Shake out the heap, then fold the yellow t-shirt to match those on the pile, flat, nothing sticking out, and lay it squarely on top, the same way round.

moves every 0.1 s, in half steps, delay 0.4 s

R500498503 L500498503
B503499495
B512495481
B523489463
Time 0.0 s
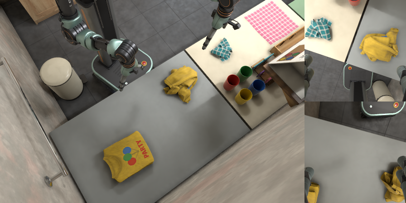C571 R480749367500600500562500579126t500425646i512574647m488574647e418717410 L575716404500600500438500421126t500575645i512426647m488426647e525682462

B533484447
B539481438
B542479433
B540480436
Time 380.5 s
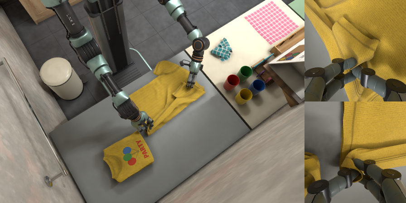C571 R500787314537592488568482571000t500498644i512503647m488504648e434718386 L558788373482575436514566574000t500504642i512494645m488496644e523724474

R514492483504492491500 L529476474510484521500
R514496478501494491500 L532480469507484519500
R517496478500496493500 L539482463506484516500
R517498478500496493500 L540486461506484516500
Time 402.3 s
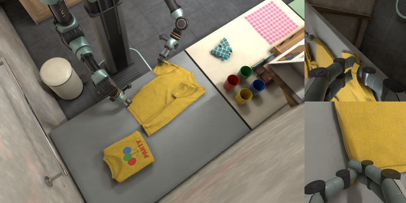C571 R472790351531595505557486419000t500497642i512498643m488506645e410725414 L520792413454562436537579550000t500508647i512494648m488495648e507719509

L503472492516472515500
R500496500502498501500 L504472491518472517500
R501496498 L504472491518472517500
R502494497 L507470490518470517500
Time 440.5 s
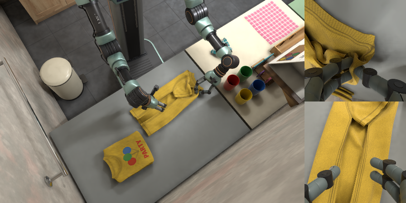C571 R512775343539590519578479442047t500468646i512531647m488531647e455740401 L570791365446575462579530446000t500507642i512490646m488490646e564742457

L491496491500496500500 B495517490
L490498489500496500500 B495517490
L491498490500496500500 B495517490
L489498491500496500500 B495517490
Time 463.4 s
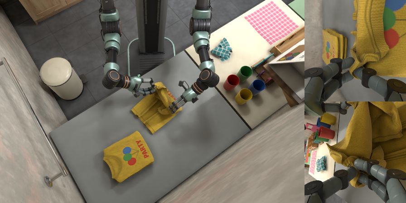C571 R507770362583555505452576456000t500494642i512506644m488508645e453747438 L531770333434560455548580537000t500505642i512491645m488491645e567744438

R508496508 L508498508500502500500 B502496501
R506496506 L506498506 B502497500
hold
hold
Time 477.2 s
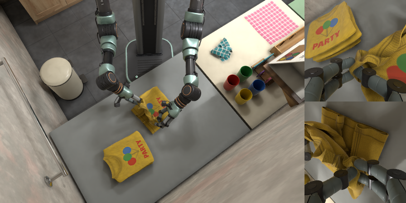C571 R487779347557581487428557540000t500495641i512506644m488508645e449746433 L513779318435561454480546587000t500505642i512492645m488492645e554735425

R498506500504510502500 L496504498526482507500
R498506500504510504500 L496506498526480509500
R498508500504512504500 L496506500526480507500
R498508502504512502500 L498506500524480507500
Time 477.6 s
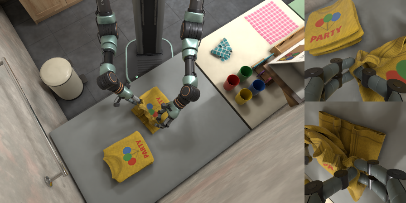C571 R487780346554583485430555546000t500495641i512506644m488508645e449746433 L512780317438564455470533589000t500505642i512492645m488492645e553734423

R498508502504512502500 L498504500520482505500
R498506500504512502500 L498506502518484503500
R498508500504512502500 L498506502516486501500
R500508502504510502500 L498508502514486501500
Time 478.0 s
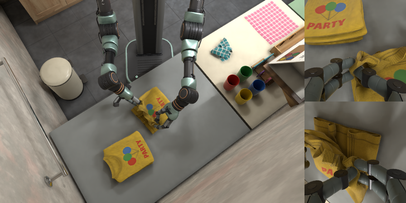C571 R486782346551584484432552552000t500495641i512506644m488508645e450747434 L511782317440569459456515589000t500505642i512492645m488492645e553730420

R500510502504510502500i500486494 L498508500514486501500
R500510500504512502500 L498508502516486501500
R498510500504512502500 L498508502516486501500
R498508502504510500500t500516491 L498508502514486501500
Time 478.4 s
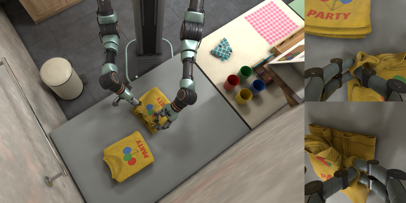C571 R485784346549585482436549559000t500495641i512506644m488508645e451747435 L511784316443573461446503584000t500505642i512492645m488492645e552727418

R498506502502506500500
L500500504
hold
Rm500485493
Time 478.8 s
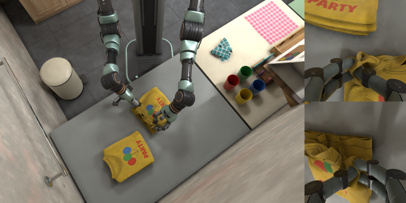C571 R485786345546587481440546566000t500495642i512506644m488508645e452747435 L510786316446576464438493578000t500505642i512492645m488492645e551724415

hold
hold
hold
Ri500486493
hold
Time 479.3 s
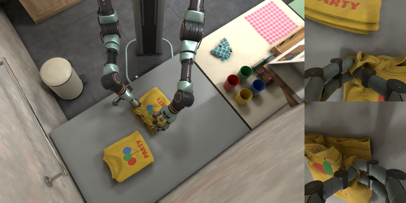C571 R485787345546587480442546567000t500495642i512506644m488508645e452747436 L510787316447577464436492577000t500505642i512492645m488492645e551722414

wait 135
R500500504 L502498500500498500500
R498502506 L504500498498498500500
R496502508 L506500498
R494502508 L506502500496500500500t500484491
R494502510t500510495i500492496m500490495 L506500496496498500500t500490495i500510495m500510495
R494500510t500498501i500502500m500500499 L506498496496498500500t500502500i500501499m500501499
R494498510t500487504i500512502m500510502 L506494496t500514503i500490501m500490501
R494496510t500488504i500510502m500508502 L506496498496500500500t500512504i500492502m500492502
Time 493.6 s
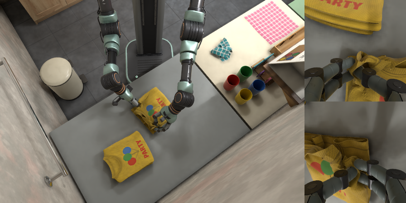C571 R485788346546587480442546567000t500495642i512506644m488508645e452748436 L511788315448577463435492576000t500505642i512492645m488492645e551721413

R496498508t500483503i500514502m500513502 L504496496496498498500t500517503i500486501m500486501
R496498508t500494501i500505501m500505501 L504498498496498498500t500507501i500494501m500494501
R496498508t500492500i500508500m500508500 L504496500t500508500i500492500m500492500
R496496508t500498500i500503500m500503500 L506496500496500500500t500503500i500496500m500496500
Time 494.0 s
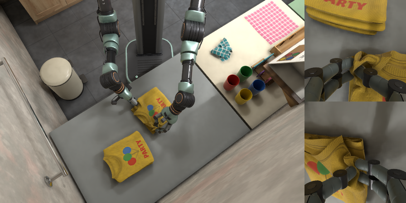C571 R483788347546587480442546567002t500491643i512510645m488510645e451749438 L512788314448576461435494576002t500509643i512490645m488490645e552720413

R496488506t500491500i500510500m500510500 L506488500t500509500i500490500m500490500
R494480506 L508480500
R494476504 L508476502500502500500m500494500
R496476504i500502500m500502500 L508474504502504500500
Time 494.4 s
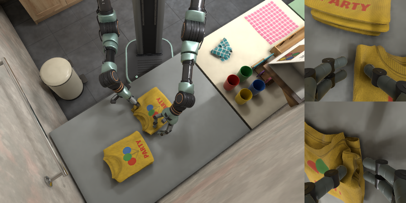C571 R482788349546587480442546567026t500478646i512521647m488521647e450749439 L513788312449576459434497575027t500523646i512479647m488479647e552720412

R500476502504500502500t500496500i500504500m500504500 L506474506502504500500t500503500i500497500m500497500
R500476500510498502500 L506474506500504502500
R502476500512498503500 L504478510500506502500
R500476500514498503500 L506476510502506500500
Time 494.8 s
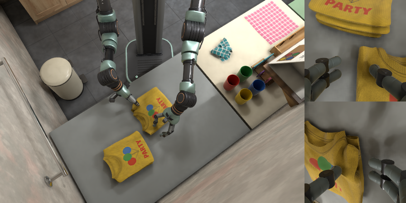C571 R481785349546587480442546567043t500470646i512529647m488529647e449749439 L514785312449575458435498576044t500531646i512470647m488470647e552721413

R500476502514496503500 L503474512502506500500
R500476500512496503500 L501476512
R500484502 L500484510500504500500
L500492506
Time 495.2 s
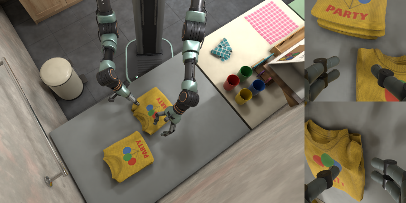C571 R481781349545588485441542569050t500466646i512533647m488533647e450748436 L515781312447575460437497578049t500534646i512468647m488468647e553723414

hold
hold
R502500498510500496500t500501500i500499500m500499500
R504502494518502495500
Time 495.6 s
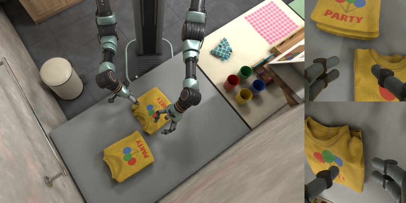C571 R481777349544590493439535571050t500466646i512533647m488533647e450745430 L516777314446575463440496580049t500534646i512467647m488467647e553724415

R506502490522502493500
R506502490524502493500i500499500
R506500490524502493500
R506500492522502493500
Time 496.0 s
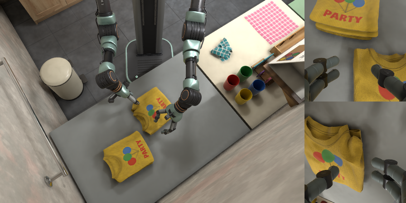C571 R481777349544589495439534571050t500466646i512533647m488533647e450744429 L516777314446576463440496580049t500534646i512467647m488467647e553724415

R506502494522502493500
R504502494520502495500
R502500496512502497500
hold
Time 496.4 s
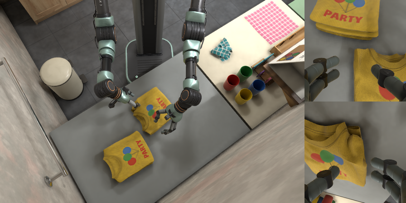C571 R482778347549587510441524577049t500467646i512532647m488532647e449738421 L516777314446576463440496580049t500534646i512467647m488467647e553724415

R500498502500500500500
hold
hold
hold
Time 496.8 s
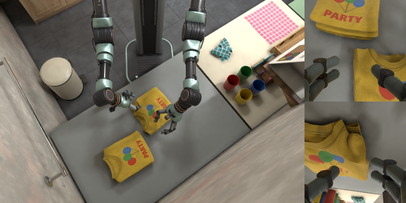C571 R483778346552583521443516581049t500467646i512532647m488532647e448731414 L516777314446576463440496580049t500534646i512467647m488467647e553724415

R502498504 B500499501
R502498506 L500496506 B501498502
R504498508500502500500 L500496508 B502496503
R503498510 L500498508500502502500 B503494503
R503498510500502500500 L502498508 B503492505
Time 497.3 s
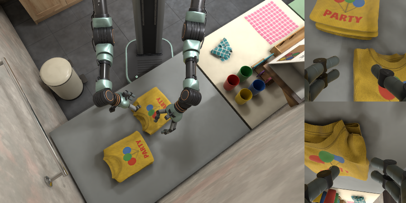C571 R483778346552583521443516581049t500467646i512532647m488532647e448731413 L516777314446576463440496580049t500534646i512467647m488467647e553724415

R501498512500502500500 L501498510500502500500 B504491506
R503498514 L501498512500504500500 B505490507
R505498516500504500500 L501496512500504500500 B506489508
R507498517500504500500 L503498514500504500500 B506488509
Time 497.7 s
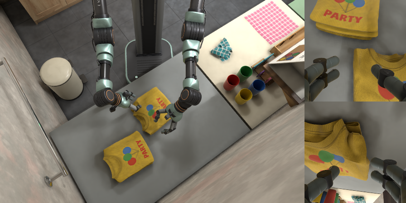C571 R484778346552583521443516581049t500467646i512532647m488532647e447732414 L516777314445575463440496580049t500534646i512467647m488467647e552725415

R505498518500504500500 L501498514500504500500 B506487510
R506496521500504500500 L501498516500504500500 B506486510
R506498523500504500500 L503496516500504500500 B507485511
R506498521500504500500 L502498516500504500500 B507485511
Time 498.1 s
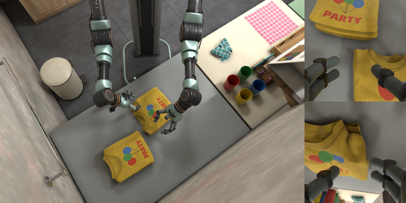C571 R483778346552583521443516581049t500467646i512532647m488532647e445735413 L516777314445575463440495580049t500534646i512467647m488467647e550726415

R508498521500504500500 L502498516500504500500 B508484511
R510498521500504500500 L502498516500506500500 B507484511
R507500523500504500500 L502496516 B507484511
R507498521500504500500 L502498516500504500500 B507484512
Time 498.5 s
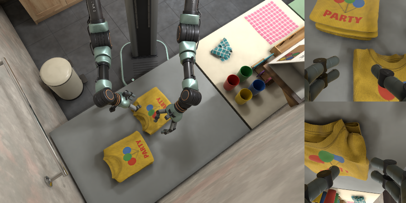C571 R483778346552583521443515581049t500467646i512532647m488532647e443738413 L515777314445575463440495580049t500534646i512467647m488467647e547729416

R505498521500506500500 L502498516500504500500 B507485511
R507498519 L504498515500506500500 B507486510
R507498519500504498500 L504498513 B506487509
R507496517 L502498512500504500500 B506487509
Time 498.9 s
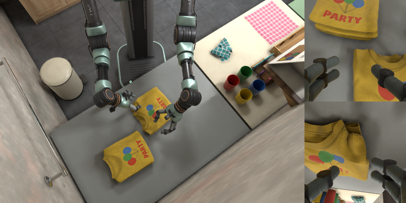C571 R483778346552583521443515581049t500467646i512532647m488532647e440742412 L515777314445575463440495580049t500534646i512467647m488467647e544731416

R505498517500504500500 L502498512 B505488509
R504498515 L502496513500504500500 B505490508
R504500513 L502496511 B504491506
R504498511500502500500 L502498509 B504493505
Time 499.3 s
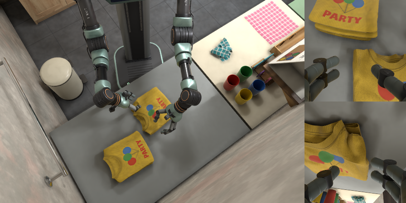C571 R483778346553583521443516581049t500467646i512532647m488532647e437744411 L515777314445575463440495580049t500534646i512467647m488467647e541732415

R502498509 L501498506 B503494504
R501498506 L499498506500502500500 B502496503
R503498505 L499498506 B501497502
R503498507 L501498506
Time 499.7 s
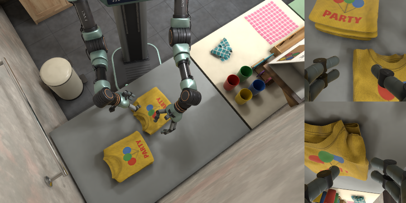C571 R483778346553582521443516581049t500467646i512532647m488532647e436746410 L515777314445575464440495580049t500534646i512467647m488467647e538734415

R502498511 L502496511 B502499501
R497498514 L499498514 B505499502
R496498520500502500500 L494498519 B509498503
R494498521 L492498521 B512498503
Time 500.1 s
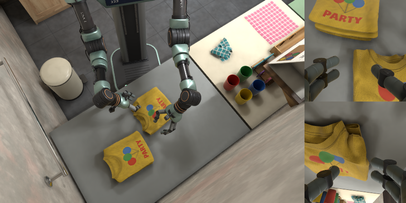C571 R483778346553582521443516581049t500467646i512532647m488532647e435746410 L515777314445575464440495580049t500534646i512467647m488467647e537734415

R493500525 L491500523500502500500 B513497503
R492498527 L491498525 B513497504
R494498527500502500500 L493498525 B512497504
R495496522 L493496521500502500500 B510498503
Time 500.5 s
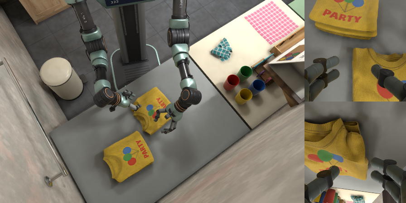C571 R483778346552583521443516581049t500467646i512532647m488532647e435747410 L516777315446575463440495580049t500534646i512467647m488467647e537736415

R497498516 L497498516 B506499501
hold
hold
hold
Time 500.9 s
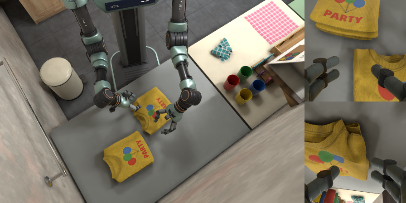C571 R483778346552582521443516581049t500467646i512532647m488532647e435750409 L516777314446575463440495580049t500534646i512467647m488467647e535739415

hold
hold
hold
R500504500 L494506501502500500500t500498500i500502500m500502500
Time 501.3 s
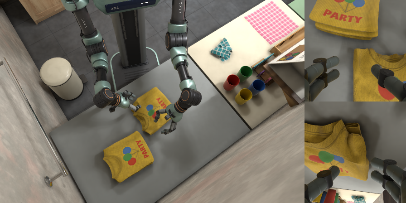C571 R483778346553582521443516581049t500467646i512532647m488532647e435750409 L516777314445575464440495580049t500534646i512467647m488467647e535740414

R500508500 L487512503504502501500t500493499i500505499m500505499
R500512500 L483518502503502503500t500497500i500502500m500502500
R500514498 L485518501503502503500t500493498i500506499m500506499
R502516498 L488520499503502503500t500502500i500499500m500499500
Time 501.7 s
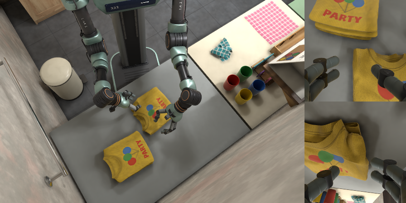C571 R483778346552582521443515581049t500467646i512532647m488532647e435750409 L516777314445575464440495580049t500534646i512467647m488467647e535740414

R502516498 L488518499504502501500
R502518500 L490520500504502501500t500504501
R500518502 L492520498503502503500
R500522502 L496522499
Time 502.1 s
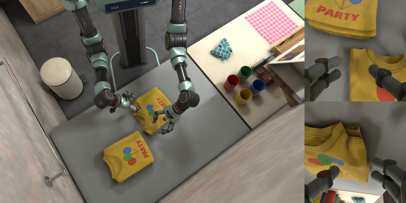C571 R483781345552582521443515581049t500467646i512532647m488532647e435750409 L513781314444576466441492580041t500529645i512471646m488471646e534739413

R502524500 L496522499
R502524500 L496524499
R500520500 L496520499
R500518502 L498518502
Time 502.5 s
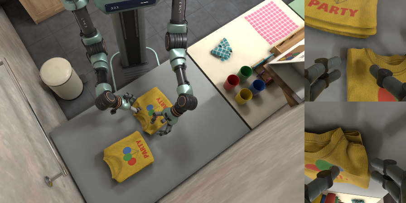C571 R484785345553582521443515581049t500467646i512532647m488532647e435750409 L511785314442576470443489581044t500531645i512470646m488470646e534738411

R500514502 L500514502
R500510502 L500508502
R500506502t500501500i500499500m500499500 L500504502t500498500i500502500m500502500
R500504500498502500500t500505499i500496499m500496499 L499504504502502500500t500496499i500503500
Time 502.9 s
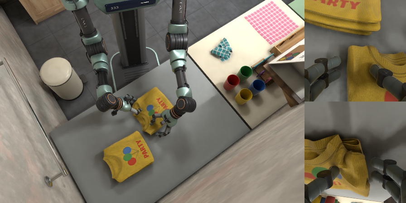C571 R484790345553582521443515581049t500467646i512532647m488532647e434751409 L510790313442575470443488581045t500531645i512470646m488470646e535737410

R502504498498502498500t500510498i500493499m500492498 L497502505t500490498i500507499m500507499
R505504497497502497500t500518495i500486497m500486496 L496502507504502501500t500483495i500513497m500514497
R505502495497502497500t500518494i500485497m500485496 L494502507503502503500t500482494i500514496m500515496
R505500497497504497500t500517494i500485497m500485497 L494500507503504503500t500484495i500514497m500514497
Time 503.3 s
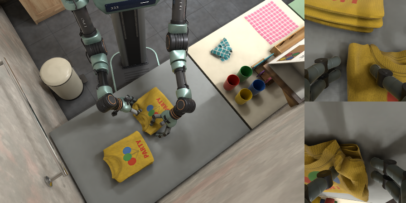C571 R484792345553582521443516581048t500467646i512531647m488532647e434751409 L510792313442575470443489581044t500531645i512470646m488470646e535736409

R502496498495504495500t500507499i500493499m500493499 L497498505503504503500t500494499i500506499m500507499
R502496498495504495500t500498503i500500502m500500502 L497496505503504503500t500503503i500499502m500500502
R502498498495504495500i500502502m500502502 L497496505503502503500t500504503i500498502m500499502
R504500499495504497500t500496503m500502502 L497496505503504503500
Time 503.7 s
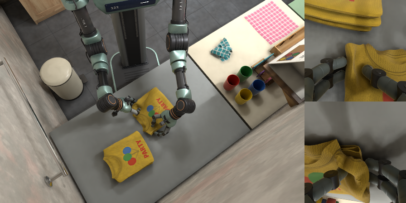C571 R485793344554582519445517581020t500483642i512520644m488520644e434751410 L509793314441576472444487582018t500516641i512481644m488481644e535736409

R502500498493506494500t500499501i500499500m500499500 L497498505503506505500t500499501i500501501m500501501
R504498499492508492500t500502500i500497500m500498500 L497498505507508508500t500497500i500503500m500503500
R502498498488510489500t500504499i500496500m500496500 L497498505508510508500t500494499i500505499m500505499
R504498501485512486500t500506498i500495499m500495499 L497498505509510506500i500505499m500505499
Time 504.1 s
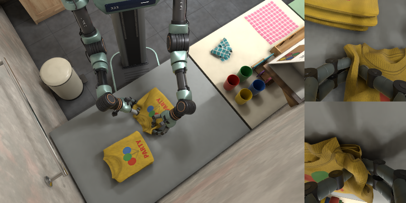C571 R485793343557581515448522582011t500487642i512515645m488515644e433752412 L508793315439575475446483583010t500513642i512486644m488485644e536734407

R502498500481516484500t500506498i500494499m500494499 L497498505507506506500t500495499i500505499m500505499
R502498502479518483500t500506498i500494498m500494498 L496498507t500496499i500504499m500505499
R502498502481516484500t500506499i500495499 L498498510t500495498i500504499m500505499
R502498502488510489500t500506499i500495499m500495499 Lt500495498i500504499m500505499
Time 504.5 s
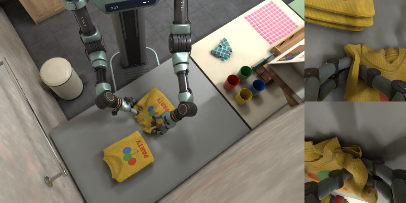C571 R486793342562578507453529583009t500487643i512514645m488513645e432753415 L508793315434573482452478585006t500511643i512488645m488487645e538730403

Rt500506498i500495499m500495499
Rt500507497i500493498m500494498 Li500504499
Rt500508497i500492498m500493498 Lt500494498i500505499m500505498
Rt500509496i500492497 L499498504
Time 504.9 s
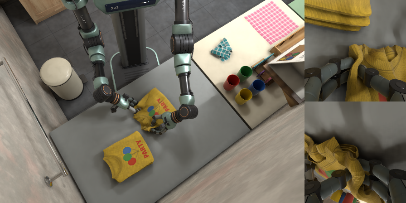C571 R487793342570571490467545583000t500492642i512509644m488509644e428756425 L507793316432572486455474585002t500509643i512490644m488489645e539727400

Rt500510496i500492497m500492498
Rt500511495i500491496m500491497 Lm500505498
Lt500493497
Rt500512494i500490496m500490496
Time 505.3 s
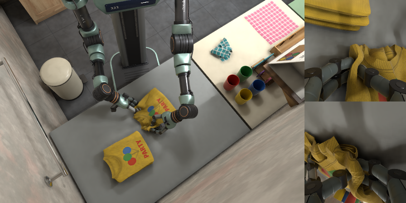C571 R487793342571569487469547583000t500492643i512508645m488508644e428756427 L507793316432572486455474585002t500509643i512490645m488490645e539727400

Ri500489496
Rt500513493m500489495
R500494502498498502500t500514493i500488495 L500494502
R497486503495494503500m500488495 L500486500498498500500
R497480503495490505500t500515492 L500478500496498499500m500506498
R497476505493490505500i500487494 L500476500496498499500
R497476503493490505500t500516492m500487494 L502476500496496499500i500506498
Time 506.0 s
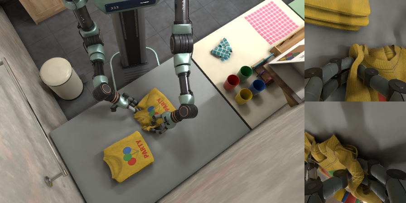C571 R487793342571569487469547583000t500493643i512507645m488507645e428756427 L507793316432572486455474585001t500509643i512490645m488490645e539727401

R495478505493490505500 L502476500496496501500t500492497
R495476503493490505500t500517491i500486494m500486494 L502476502496496501500i500507498m500507498
R495476505493490505500i500486493m500486493 L500476498496496501500t500491496i500507497
R495478505493490505500t500518490i500485493m500485493 L500478500496496499500t500490496i500508497m500508497
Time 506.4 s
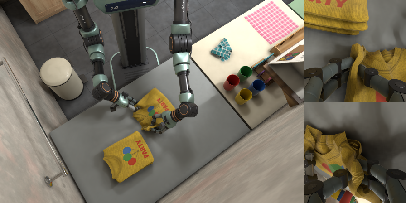C571 R486789342569571488463549578000t500493643i512507645m488507645e428756426 L507790316433572484453476585001t500509643i512490645m488490645e538730403

R495478505493490505500 L500478500496496499500i500509496m500509496
R495482503495492503500m500484492 L500482500t500489495
Rt500519489i500484492 Li500510496m500510496
R500496502 L502494500t500488494
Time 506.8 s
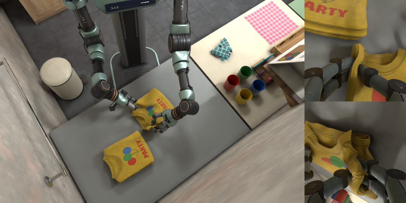C571 R485785343568573490455552573000t500493643i512507645m488507645e429756426 L508785315433571479451478584001t500509644i512491646m488491645e537733406

hold
Lt500487494i500511496m500511496
Li500512495m500511495
Lt500486493
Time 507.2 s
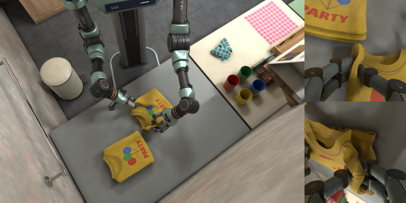C571 R485782343567574491451553569000t500494643i512507645m488507645e429755425 L508783315434571477449479584001t500508644i512490646m488491645e537734407

Lt500485493i500513495m500512495
Lt500485492i500513494
Lt500484492m500513494
Li500514494
Lt500483491m500514494
R500498498 L500498500i500515493 B499501499
R501498496500498500500 L502498498498498500500t500482490m500515493 B498503497
R501498494 L505496495i500516493 B496505495
R504496493498498500500 L507498495500496500500t500481490 B495506493
R506496489498496500500 L508496493i500516492 B494507491
R505498487500496500500 L508498491500496500500t500480489i500517492m500516492 B493508489
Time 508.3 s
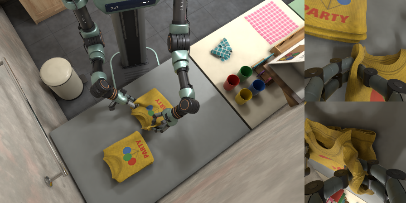C571 R485782343567574491451553570000t500494643i512507645m488507645e429755425 L508783315434571478449479584000t500508644i512491646m488491646e537734407

R505498483500496500500 L509498487500496500500 B492510488
R506498481500494500500 L511498486500494500500m500517492 B492511487
R507498481500494502500 L512496488500494500500t500479488i500518491 B491512486
R508498479500494502500 L515496486500494500500 B490512485
